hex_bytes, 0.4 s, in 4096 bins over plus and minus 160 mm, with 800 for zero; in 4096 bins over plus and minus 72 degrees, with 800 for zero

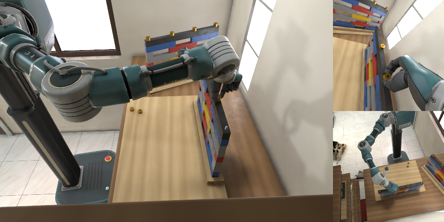R 155 445 524, 0 100 -1, 52 1 85, 15, tips 15 32 123, 23 62 124, 6 62 125, -10 41 64, -21 39 57. Base. Camera 743, -1 70 72, 100 2 0

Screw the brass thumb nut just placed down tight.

8108057F8803800C00FFF8008117FD7FD7EC7FC8027F17FA7FB8007D57FC8077E0800800800
